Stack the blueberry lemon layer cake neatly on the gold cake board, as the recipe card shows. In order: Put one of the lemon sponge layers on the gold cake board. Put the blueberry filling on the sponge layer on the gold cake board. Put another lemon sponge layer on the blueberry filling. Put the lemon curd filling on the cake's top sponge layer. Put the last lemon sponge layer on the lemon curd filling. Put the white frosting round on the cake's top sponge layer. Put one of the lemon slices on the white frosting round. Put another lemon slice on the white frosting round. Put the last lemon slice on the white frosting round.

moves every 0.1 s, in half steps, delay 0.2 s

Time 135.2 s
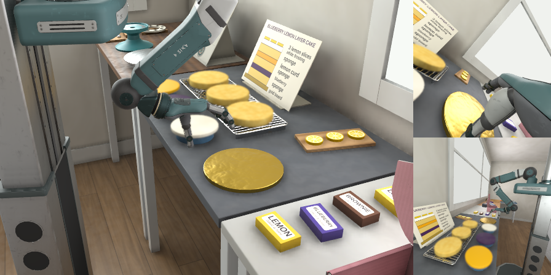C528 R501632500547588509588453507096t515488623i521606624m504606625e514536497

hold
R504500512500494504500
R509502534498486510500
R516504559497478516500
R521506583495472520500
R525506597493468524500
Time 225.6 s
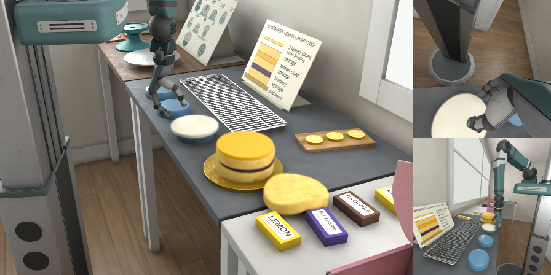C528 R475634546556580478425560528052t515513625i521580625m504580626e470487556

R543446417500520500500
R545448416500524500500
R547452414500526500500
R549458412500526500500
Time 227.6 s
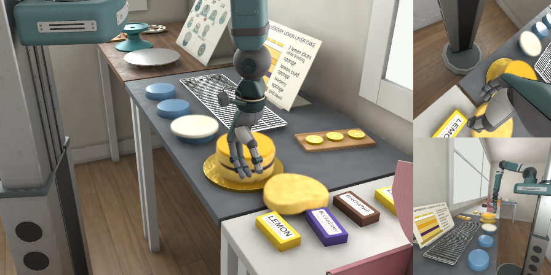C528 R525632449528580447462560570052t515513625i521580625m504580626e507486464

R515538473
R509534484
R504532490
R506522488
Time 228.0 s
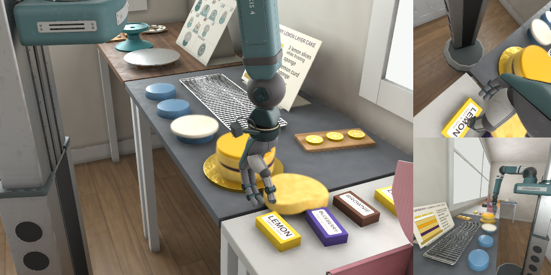C528 R531642439528580447463560571052t515513625i521580625m504580626e509497457

R511512482500500500500
R513506476
R515502473
R515500473
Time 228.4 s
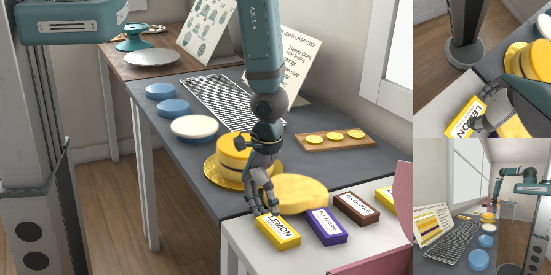C528 R532647436528580447463560571052t515513625i521580625m504580626e509503455

R515500473
R513500474
R511500478
R504498492
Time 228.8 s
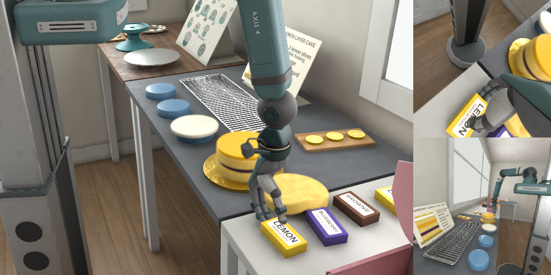C528 R535647430528580447462560571052t515513625i521580625m504580626e508505452

R496496508
R494490514
R496484510
R498470506
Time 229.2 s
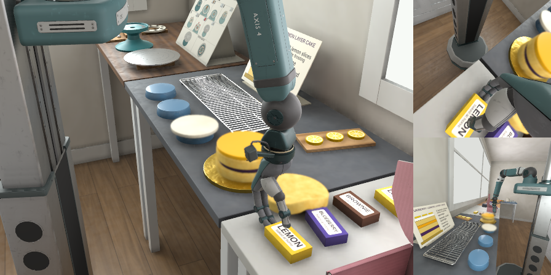C528 R536647428528580447463560571052t515513625i521580625m504580626e508505451

R498458504
R498458502
R498468500
R500484500
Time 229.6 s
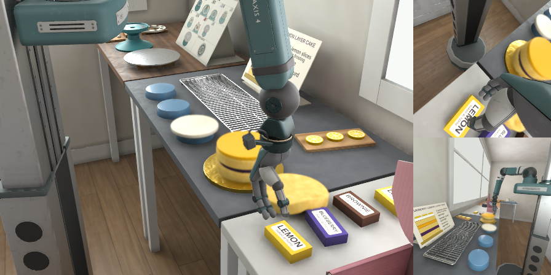C528 R536641430528580447463560571052t515513625i521580625m504580626e507499452

hold
hold
hold
R506494510500512500500t500495500i500505500m500505500
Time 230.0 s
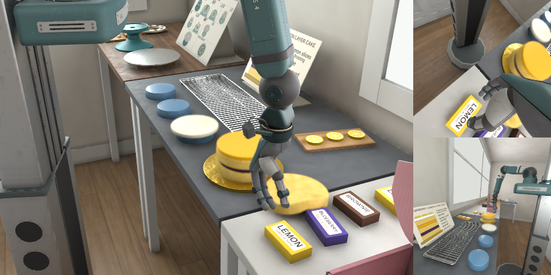C528 R535636430528580447463560571052t515513625i521580625m504580626e506495452

R515490523500528500500t500483500i500517500m500517500
R525486535500544500500t500476498i500527498m500524500
R529484541500556500500t500471493i500531491m500534491
R532482545500562500500t501471487i499528484m500533483
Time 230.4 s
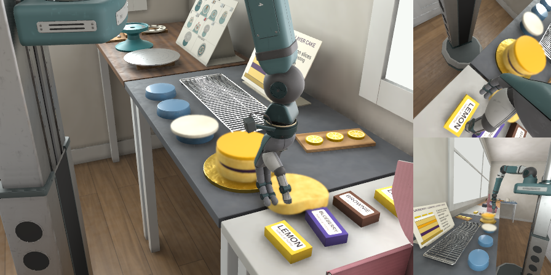C528 R537635433520580443473560575075t515503625i521592626m504592626e507494454

R534484547500566500500t500476485i499519486m500522485
R534488547500568500500t499485489i500512490m500512491
R534494547500568500500t499493493i501507494m500505496
R532500547500568500500t500497496m500502498
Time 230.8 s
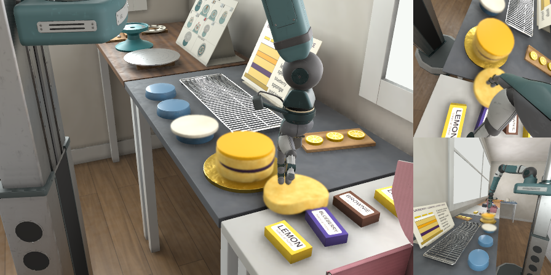C528 R543631443492580440510560579096t516468611i521626611m504627611e509493462

R532506543500568500500i500501498
R532510543500570500500
R531512541500568500500
R529510537500562500500
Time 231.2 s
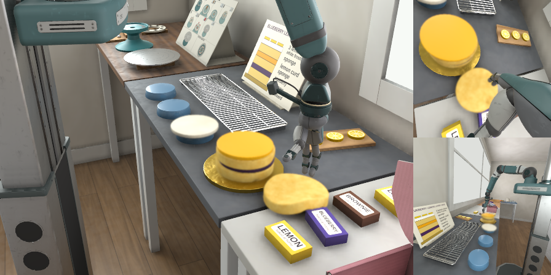C528 R549632453464580452548560564096t515464606i521630607m504630608e512497468

R523510531500554500500
R517508523500540498500
R511506516500528498500
R506502508500516500500
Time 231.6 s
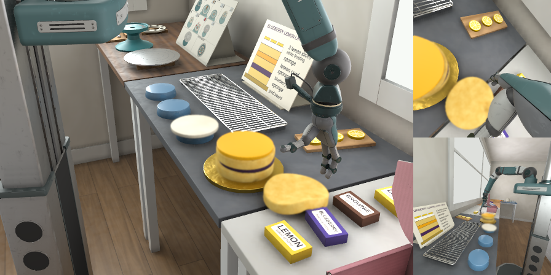C528 R554634462446580472570561538096t515464606i521630607m504630608e514502471

R502500502500506500500
R502500500
hold
hold
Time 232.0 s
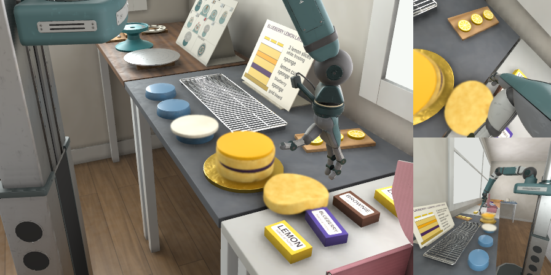C528 R555634464444580477574560530096t515464606i521630607m504630608e514503472

hold
R498518500500496500500
R496534498500494500500
R492540496500492500500
R490534494500492500500
R478522487
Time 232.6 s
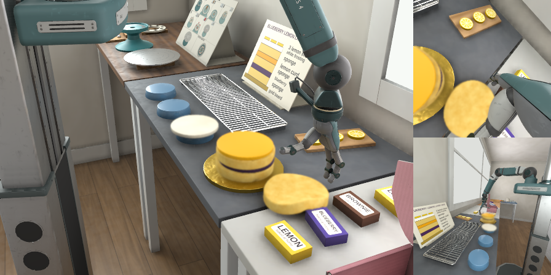C528 R555637464445580476573560532096t515464606i521630607m504630608e515507472

R469508483
R463500479
R457500478
R459500479i500499501m500499501
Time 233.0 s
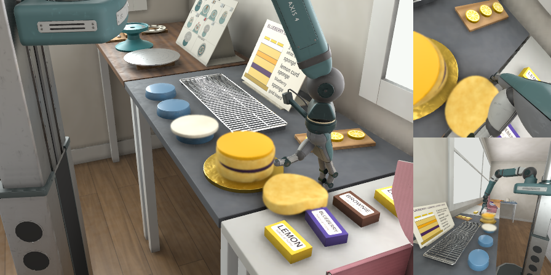C528 R552643461446580474572560535096t515464606i521630607m504631608e515509470

R461500479
R463500481i501498501
R463500483m500498501
R461500485
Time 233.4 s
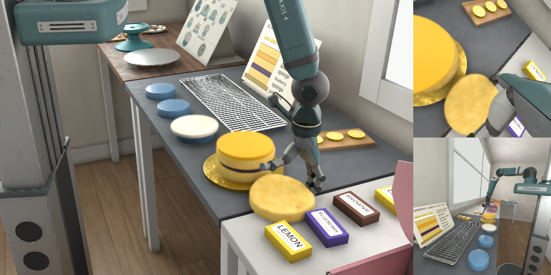C528 R543643456446580474572560535096t515464606i521631606m504631608e513505466

R463500485i500499501
R467500485
R474500489
R490500498
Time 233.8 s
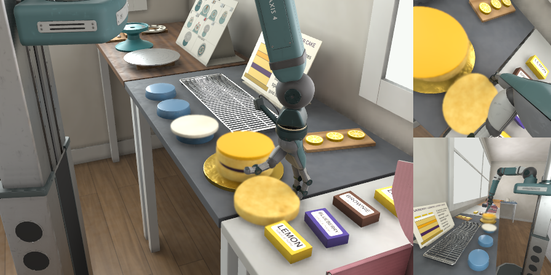C528 R535643453446580474572560535096t515464606i521630607m504630608e512502462

R504500504
R508498504
hold
R502500500m500501500
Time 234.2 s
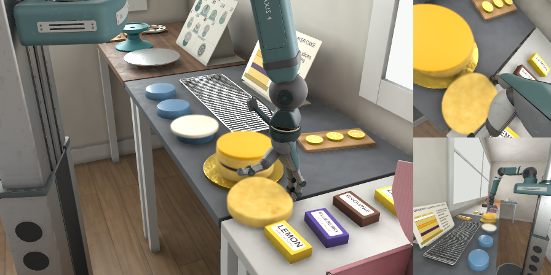C528 R532643452446580474572560535096t515464606i521630607m504630608e511501461

hold
hold
Ri500501500
R500500502
